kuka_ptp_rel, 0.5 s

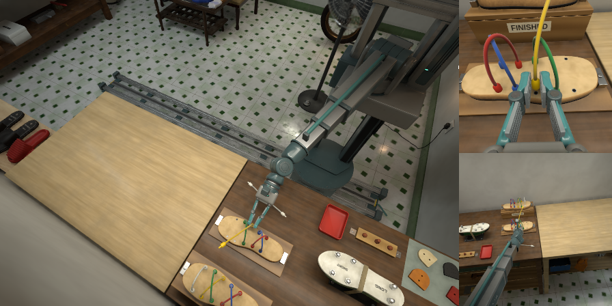R joints 14 75 86 86 59 -18 115, 850 -139 77, 92 5 -40, 5 -100 0, 12. Torso joints 638. Base. Camera 1109 -62 947, -45 -31 -84, -55 84 -1

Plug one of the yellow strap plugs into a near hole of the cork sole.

PTP_REL {A1 0.35, A2 -4.38, A3 -0.3, A4 -0.3, A5 46.04, A6 0.79, A7 -45.68}
GRIP(0.0)
